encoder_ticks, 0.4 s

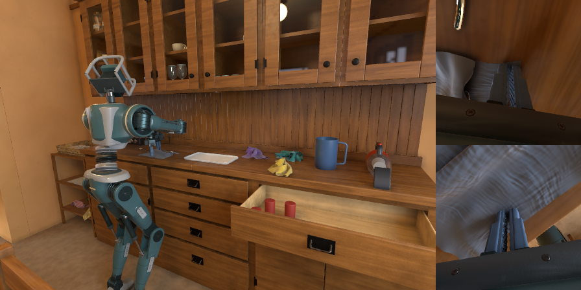R joints 77 1 -92 94 -103 89 123, 354 89 198, 0 0 -100, -49 -87 0, 6. L joints 92 37 -107 85 93 -74 -42, 520 204 198, 0 0 -100, 100 1 0, 6. Torso joints 435. Base. Camera -770 -1289 599, 80 56 -20, 57 -82 -3
2926,2055,1004,3114,876,3058,3447,6,3090,2473,831,3014,3102,1206,1565,6,435,0,0,2048

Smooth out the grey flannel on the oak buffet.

2925,2055,1002,3113,875,3057,3447,8,3077,2437,843,2938,3112,1201,1526,8,435,0,0,2048
